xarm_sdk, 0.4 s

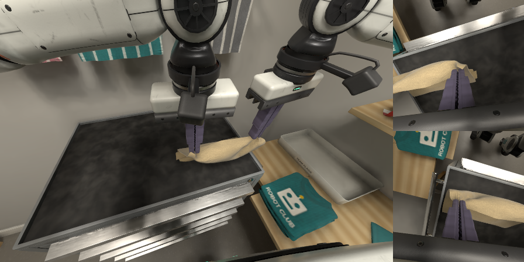R 377 -207 1114, 9 2 -100, -26 97 0, 2. L 350 -33 1116, 9 0 -100, 0 100 0, 2. Base. Head -8 45. Camera 150 -11 1373, 70 -10 -71, -14 -99 0
right.set_servo_cartesian([376.6, -207.1, 1114.1, 180.0, 5.3, -164.8])
right.set_gripper_position(12)
left.set_servo_cartesian([349.8, -33.3, 1115.6, 179.8, 5.2, -179.9])
left.set_gripper_position(13)
base.move(0.0, 0.0, 0.0)
head.move(-8.0, 45.1)

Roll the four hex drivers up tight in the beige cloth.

right.set_servo_cartesian([367.2, -208.3, 1107.4, 179.9, 4.5, -164.8])
right.set_gripper_position(19)
left.set_servo_cartesian([340.7, -33.5, 1108.8, 179.7, 4.5, -180.0])
left.set_gripper_position(19)
base.move(0.2, 0.0, 0.0)
head.move(-8.0, 44.9)
